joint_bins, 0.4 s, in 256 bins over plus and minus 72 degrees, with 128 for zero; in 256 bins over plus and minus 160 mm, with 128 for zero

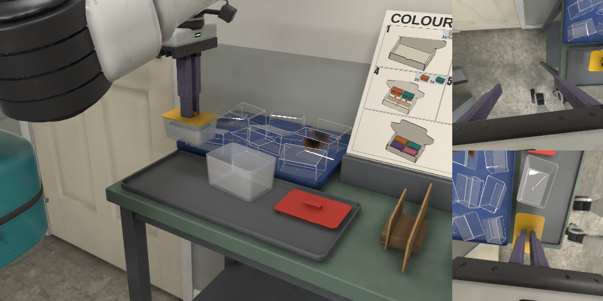R joints 105 14 -109 72 -71 80 -29, 535 -65 139, 0 0 -100, -99 11 0, 11. L joints 107 34 -93 80 103 -98 46, 527 200 233, 0 0 -100, 0 -100 0, 128. Torso joints 343. Base. Camera -192 -529 439, 81 42 -41, 47 -88 1

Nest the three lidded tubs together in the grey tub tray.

134 145 128 141 128 131 131 0 128 128 128 128 128 128 128 255 128 128 128 128
